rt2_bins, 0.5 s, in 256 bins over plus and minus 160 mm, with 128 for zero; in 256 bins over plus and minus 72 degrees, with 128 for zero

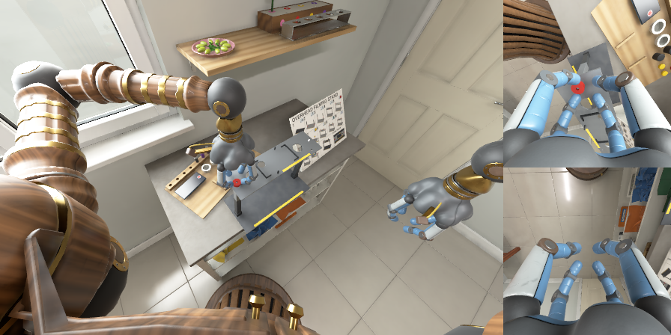R 426 -410 249, 0 0 -100, 100 2 0, 38, tips 0 -29 179, 28 0 179, 0 29 178, -28 0 179. L 441 139 302, 0 0 -100, 32 95 0, 38, tips 0 27 179, 32 1 179, 1 -31 179, -30 0 180. Base. Camera 108 14 800, 60 13 -79, 21 -98 0

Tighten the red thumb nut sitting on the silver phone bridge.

0 128 128 128 128 128 128 205 128 128 128 128 128 128 128 128 128 128 128 128 128 128 128 128 128 128 238 128 120 123 114 128 121 128 142 121 141 128 121 128 128 128
